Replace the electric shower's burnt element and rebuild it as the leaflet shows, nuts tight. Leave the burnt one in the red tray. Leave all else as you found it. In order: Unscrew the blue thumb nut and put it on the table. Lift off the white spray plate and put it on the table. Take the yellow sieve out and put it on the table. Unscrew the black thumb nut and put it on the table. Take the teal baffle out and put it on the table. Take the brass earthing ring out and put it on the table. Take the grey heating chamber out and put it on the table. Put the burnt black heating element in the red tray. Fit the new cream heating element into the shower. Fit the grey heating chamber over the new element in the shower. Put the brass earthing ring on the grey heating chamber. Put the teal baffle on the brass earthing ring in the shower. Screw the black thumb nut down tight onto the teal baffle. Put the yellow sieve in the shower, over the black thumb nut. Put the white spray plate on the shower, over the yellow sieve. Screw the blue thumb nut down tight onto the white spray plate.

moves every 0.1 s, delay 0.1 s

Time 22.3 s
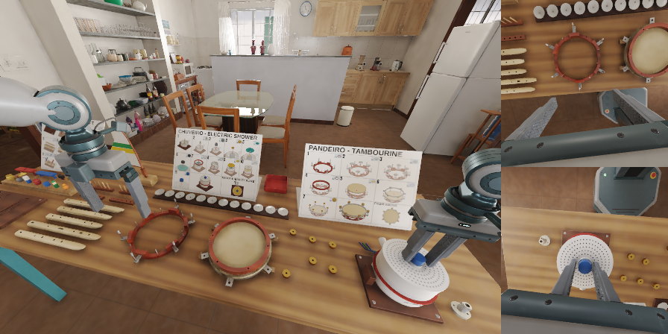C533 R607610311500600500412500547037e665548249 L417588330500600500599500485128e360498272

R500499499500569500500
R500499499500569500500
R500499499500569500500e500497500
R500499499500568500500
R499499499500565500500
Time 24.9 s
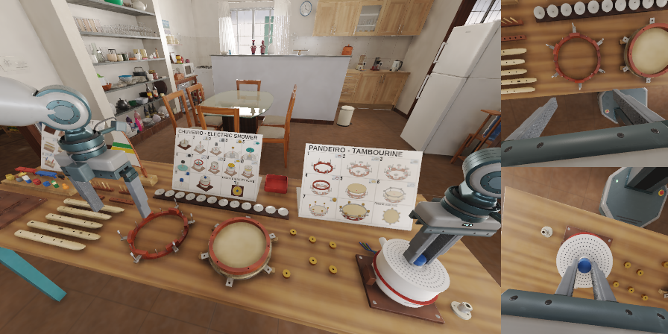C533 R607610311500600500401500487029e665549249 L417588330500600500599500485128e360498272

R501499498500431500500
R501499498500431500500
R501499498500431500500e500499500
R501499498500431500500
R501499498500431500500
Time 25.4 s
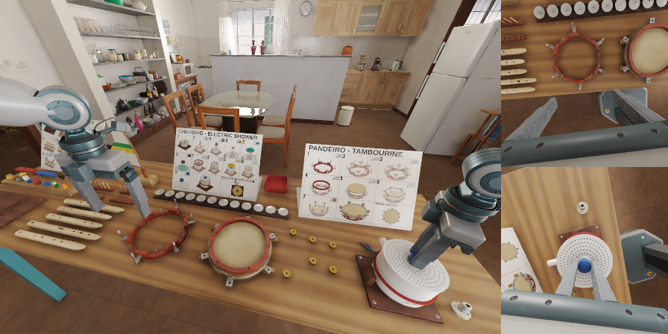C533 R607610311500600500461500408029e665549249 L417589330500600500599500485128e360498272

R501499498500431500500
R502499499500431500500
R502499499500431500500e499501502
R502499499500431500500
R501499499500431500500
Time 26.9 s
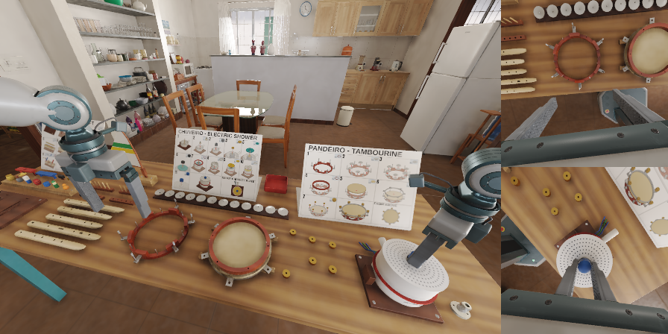C533 R607610311501600500583500556029e665551250 L417589330500600500599500485128e360498272

hold
R500499499500500500510
R500499499500500500509
hold
hold
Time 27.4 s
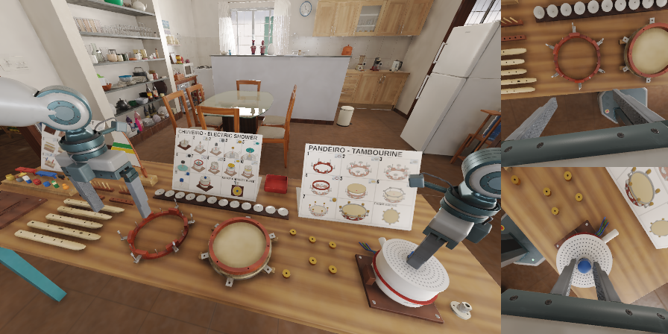C533 R607610311501600500583500556038e665550250 L417589330500600500599500485128e360498272

R500499499500512500500
R500499499501534500500
R500500499501553500500
R500500499500563501500e500497499
R499499499500566501500
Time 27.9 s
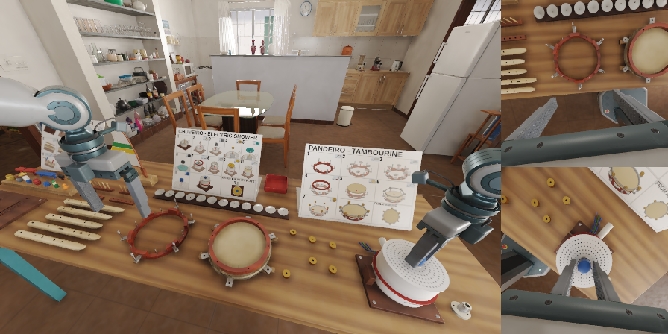C533 R607610311500600500600500508038e665551249 L417589330500600500599500485128e359498272

R500499499500567500500
R499499499500567500500
R500499499500567500500
R500499499500568500500e500496500
R500499499500568500500
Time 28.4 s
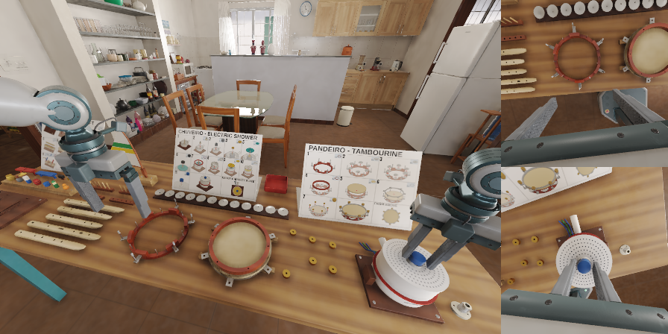C533 R607610311500600500561500420038e665550249 L417589330500600500599500485128e360498272

R499499499501567500500
R499499499501567500500
R500500499501567500500
R500500499500568501500e499498501
R500499499500568501500
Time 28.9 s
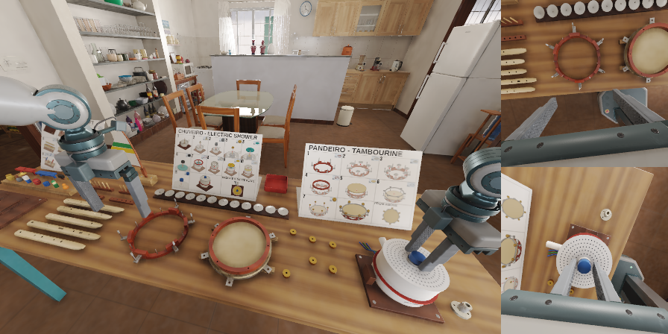C533 R607610311500600500465500406038e665549249 L417588330500600500599500485128e360498272

R500499500500567500500
R500499499500567500500
R500499499500567500500e500497500
R500499499500568500500
R499499499500568500500
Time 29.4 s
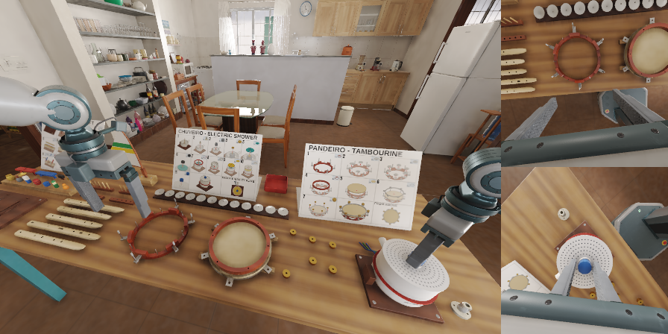C533 R607610311500600500405500470038e665548249 L417588330500600500599500485128e360498272

R499499499500567500500
R499499499500567500500
R500499499500567500500e500497500
R500499499500568500500
R500499499500567499500
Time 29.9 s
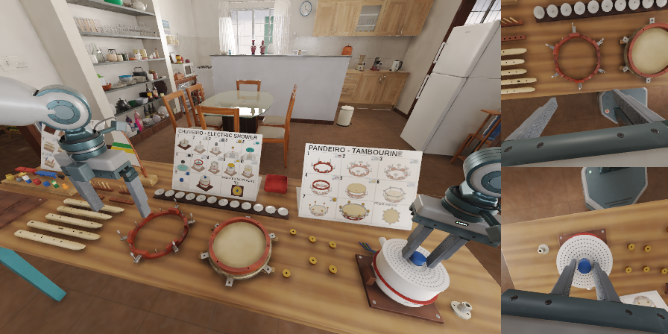C533 R607610311500600500430500572038e665548249 L417588330500600500599500485128e360498272

R500500499500567499500
R500500499500555500500
R500499499500534500500
R500499499500515500500
hold
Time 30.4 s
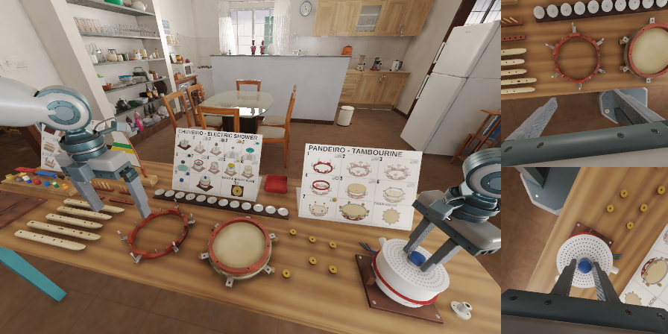C533 R607610311500600500491500600038e665548249 L417589330500600500599500485128e360498272

R500499499500501500462
hold
hold
hold
R500499499500488500500e499498502
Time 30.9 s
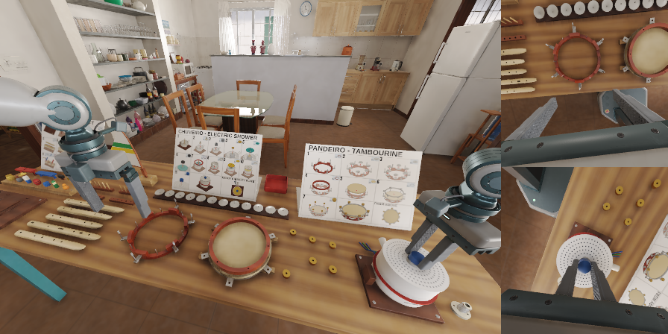C533 R607610311500600500493500600028e665548249 L417589330500600500599500485128e360498272

R500499499500466500500
R500499499500447500500
R500499499500437500500e500500501
R500499498500434500500
R500499498500433500500
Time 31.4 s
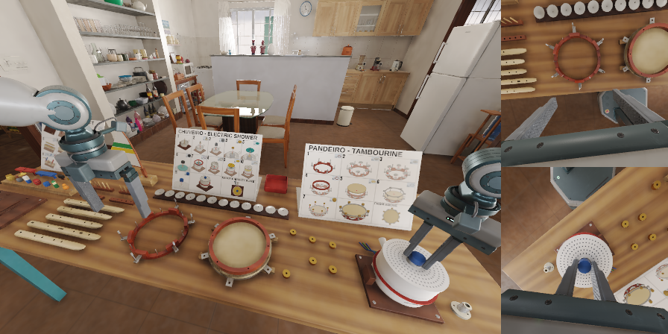C533 R607610311500600500423500564028e665548249 L417589330500600500599500485128e360498272

R500499498500433500500e499500502
R500499498500432500500
R500499498500432500500
R500499498500432500500
R500499498500433500500e499500502
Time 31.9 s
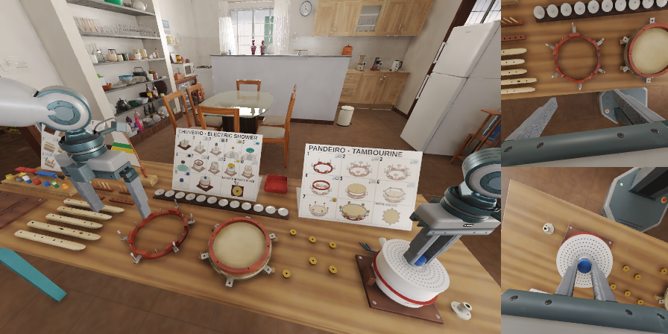C533 R607610311500600500405500469028e665549249 L417589330500600500599500485128e360498272

R501499498500433500500
R501499498500433500500
R501499498500432500500
R501499498500432500500e500499500
R501499498500433500500
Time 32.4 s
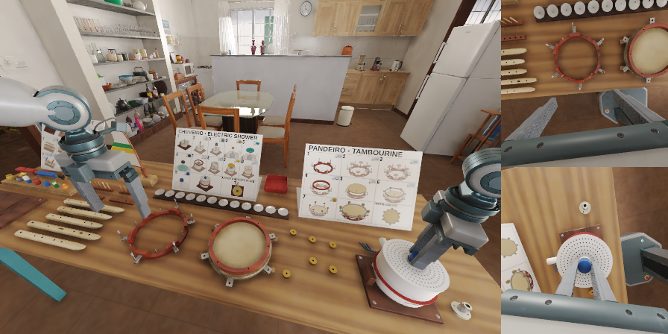C533 R607610311500600500466500406028e665549249 L417589330500600500599500485128e360498272

R501499498500433500500
R501499499500433500500
R501499499501432500500
R501499499501432500500e500501500
R501499499501433500500
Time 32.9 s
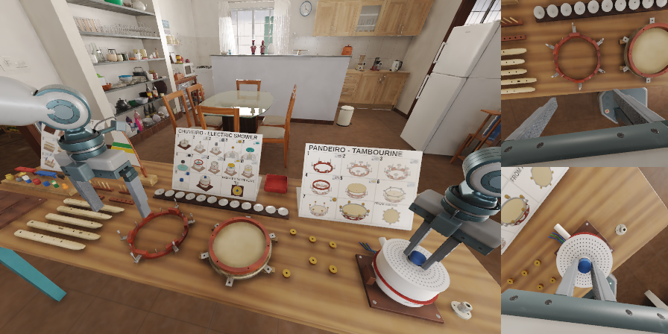C533 R607610311500600500561500421028e665550250 L417588330500600500599500485128e360498272

R501499499501433500500
R501499499501433500500
R501499499501432500500e499501501
R501499499500432500500
R501499499500432500500
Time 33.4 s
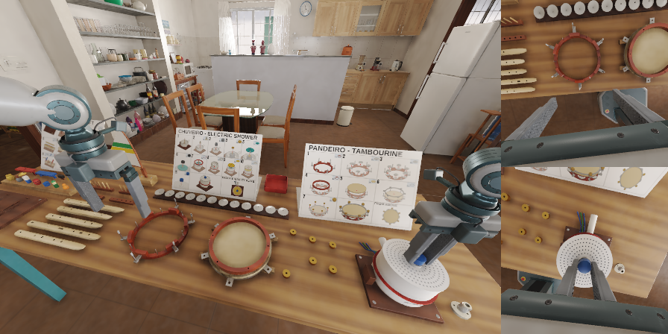C533 R607610311500600500600500509028e665550250 L417589330500600500599500485128e360498272

R500499499500445500500
R500499499500466500500
hold
hold
hold
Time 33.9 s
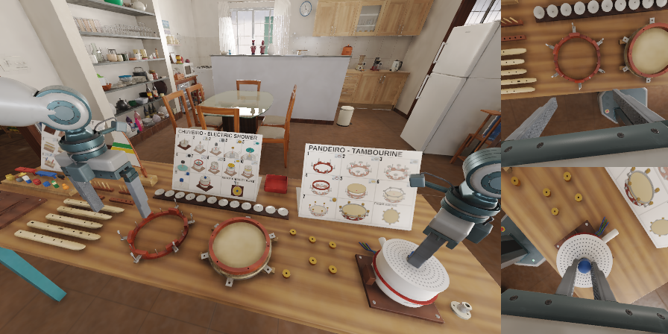C533 R607610311500600500583500556028e665551250 L417589330500600500599500485128e360498272

hold
R500499499500500500510
R500499499500500500509
hold
hold
R500499499500504500500
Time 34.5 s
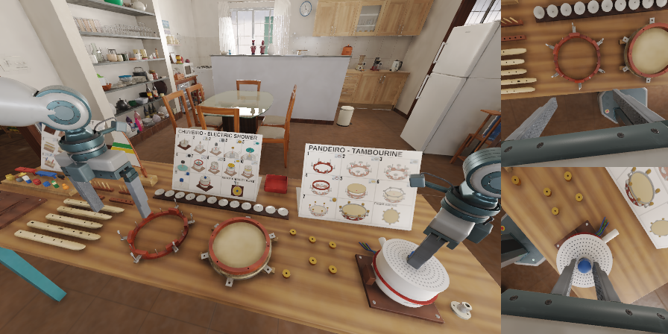C533 R607610311500600500583500556037e665551250 L417589330500600500599500485128e360498272

R500499499500522500500e500496500
R500499499500544500500
R500499499500559500500
R500499499500565500500
R500499499500567500500e499498502
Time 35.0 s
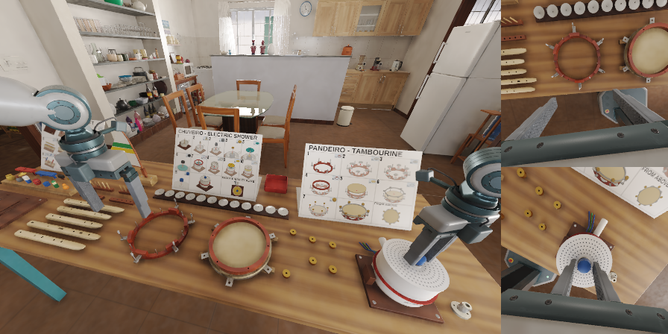C533 R607610311500600500600500499037e665550250 L417588330500600500599500485128e360498272

R499499500501567500500
R499499500501567500500
R499500499500567500500e500499501
R500500499500568500500
R500499499500568500500
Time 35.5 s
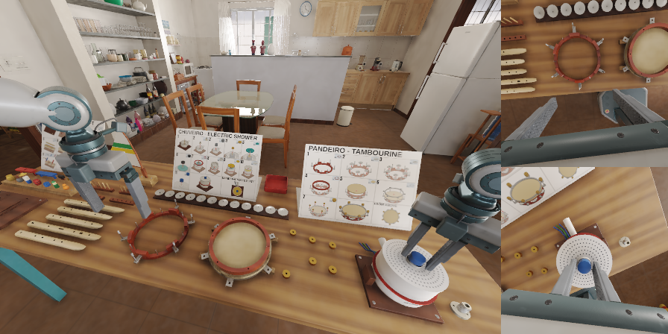C533 R607610311500600500552500415037e665550250 L417589330500600500599500485128e360498272

R500499499501568500500e500496499
R500499499501567500500
R500499499501567500500
R499499499500567501500
R500499499500567501500
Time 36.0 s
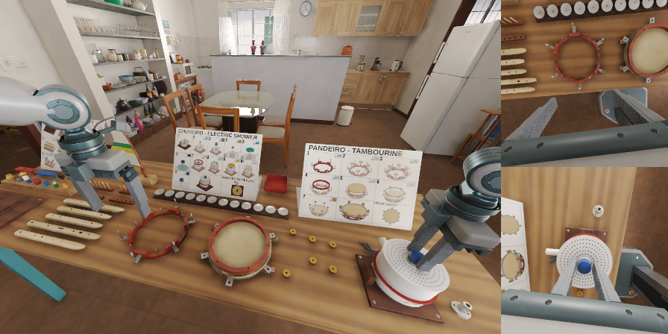C533 R607610311501600500456500410037e665549249 L417588330500600500599500485128e360498272

R500499499500567501500e499497501
R500499499500568500500
R499499499500568500500
R500500499500568500500
R500499499500567500500e500498500
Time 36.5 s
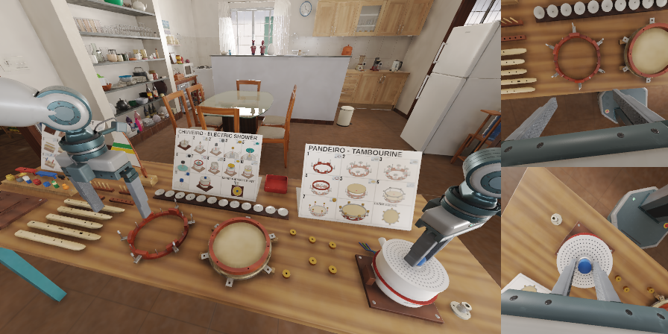C533 R607610311500600500400500500037e665549249 L417589330500600500599500485128e360498272

R500499499500567500500
R500499499500567500500
R500499499500567500500
R500499499500567500500e500497500
R500499499500568499500
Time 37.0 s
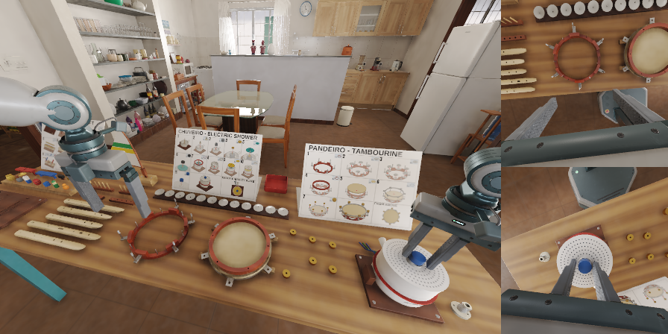C533 R607610311500600500438500578037e665548249 L417589330500600500599500485128e360498272

R499499499500564499500
R499500499500545500500
R499499499500524500500
R500499499
R500499499500502500462
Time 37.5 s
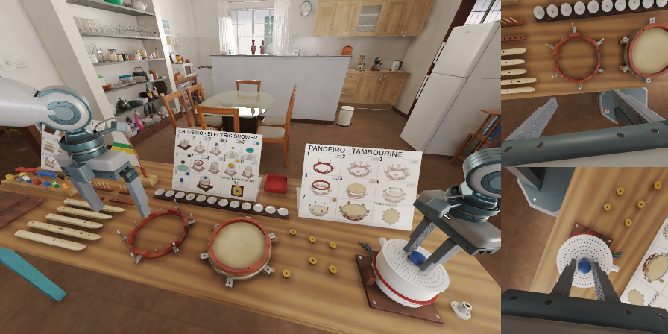C533 R607610311500600500493500600037e665547249 L417589330500600500599500485128e360498272

hold
hold
hold
R500499499500496500500
R500499499500477500500
R500499499500455500500e499499502
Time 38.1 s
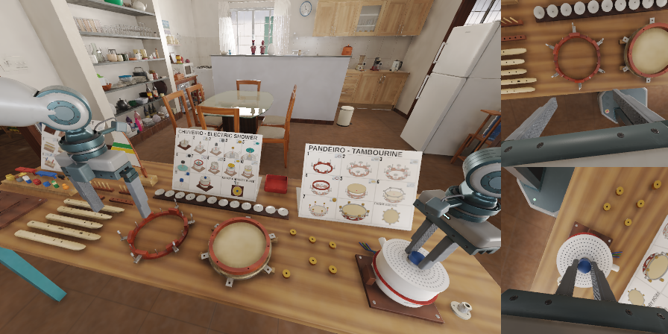C533 R607610311500600500479500598028e665548249 L417589330500600500599500485128e360498272

R500499499500440500500
R500498499500433500500
R500498498500432500500
R500498498500431500500e500499500
R500498498500431500500
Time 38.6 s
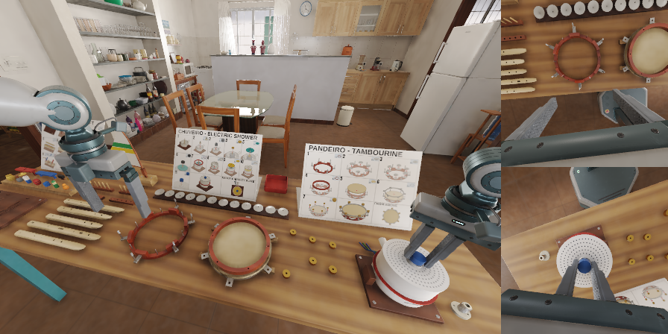C533 R607610311500600500411500546028e665548249 L417589330500600500599500485128e359498272

R500497498500431500500
R500497498500431500500
R500497498500431500500
R500497498500431500500e500500501
R501497498500431500500
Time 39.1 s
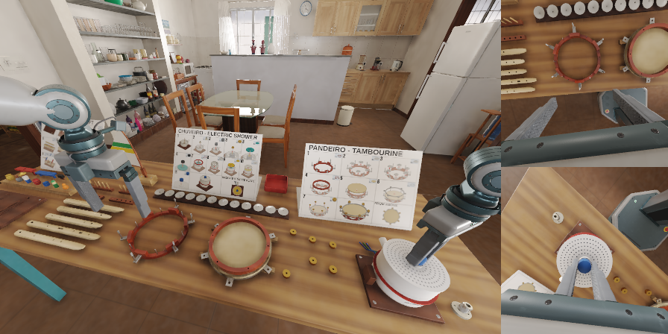C533 R607610311500600500415500447028e665549249 L417588330500600500599500485128e359498272

R501497498500431500500
R501497498500431500500
R501497498500431500500e499500502
R501497499500431500500
R501497499500431499500
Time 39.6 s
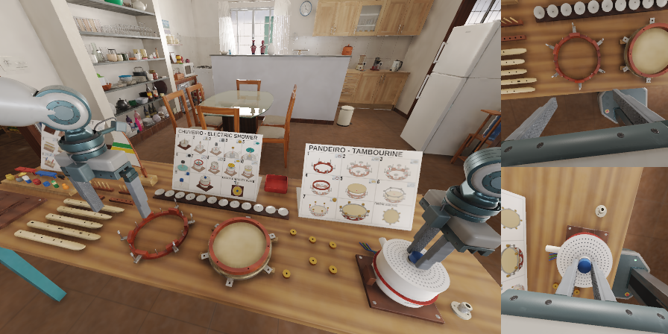C533 R607610311500600500502500400028e665549249 L417589330500600500599500485128e360498272

R501497499500431499500e499499503
R501497499500431499500
R501497499500432500500
R501497499500432500500
R501497499500431500500e500500501
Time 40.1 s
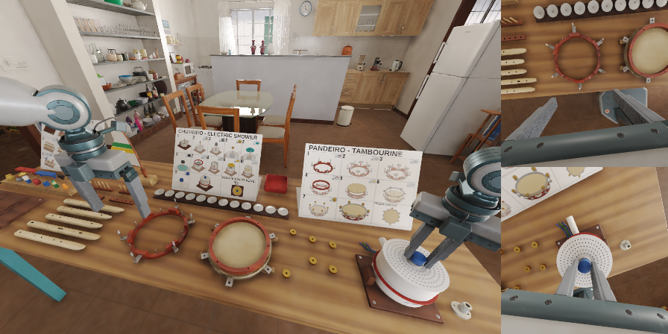C533 R607610311500600500591500459028e665550249 L417588330500600500599500485128e360498272

R501497499501431500500
R500498499501435500500
R500499499500454499500
R500499499500476499500
hold
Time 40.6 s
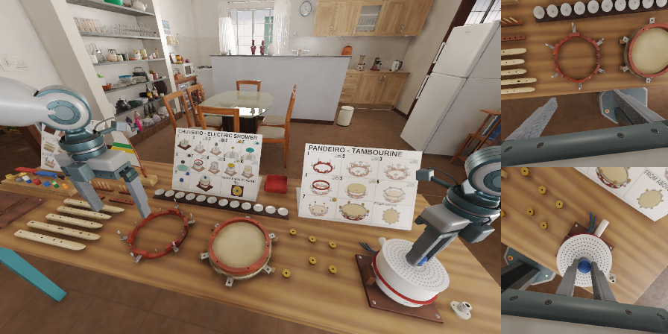C533 R607609311500600500596500528028e665550250 L417588330500600500599500485128e360498272

hold
hold
hold
R500493499
R502486497
R512480487500504500500
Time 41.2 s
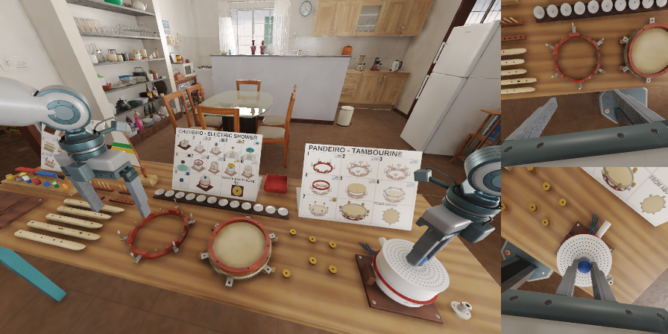C533 R607607311500600500596500528028e665550249 L417588330500600500599500485128e360498272

R524478473500509500500
R536484460500515500500
R543493452500519500500
R546507451500521500500
R544520453499522500500
